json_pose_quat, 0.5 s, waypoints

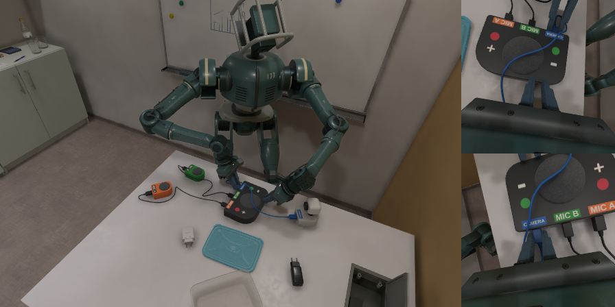R 414 -98 26, 24 36 -90, 84 -54 1, 15. L 510 19 44, -31 -48 -82, -84 54 0, 14. Base. Camera 1249 -203 907, -76 7 -64, 7 100 3
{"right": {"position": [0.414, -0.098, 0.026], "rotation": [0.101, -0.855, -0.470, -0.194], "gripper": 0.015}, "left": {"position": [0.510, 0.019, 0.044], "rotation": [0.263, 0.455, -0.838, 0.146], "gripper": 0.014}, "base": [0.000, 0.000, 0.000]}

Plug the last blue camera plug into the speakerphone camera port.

{"right": {"position": [0.414, -0.100, 0.026], "rotation": [0.101, -0.856, -0.470, -0.189], "gripper": 0.000}, "left": {"position": [0.508, 0.019, 0.038], "rotation": [0.262, 0.457, -0.838, 0.141]}}
